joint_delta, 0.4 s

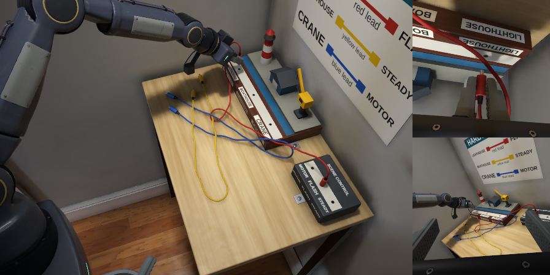R joints 13 -11 0 144 97 54 56, 366 -106 1135, 66 75 -7, 69 -64 -34, 110. L joints 34 49 10 66 -20 14 -12, 689 502 889, 69 12 -71, -18 98 -1, 12. Torso joints 501. Camera 363 -184 1545, 18 55 -81, 94 -34 -2

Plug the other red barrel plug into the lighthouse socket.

L507523503483499488493488
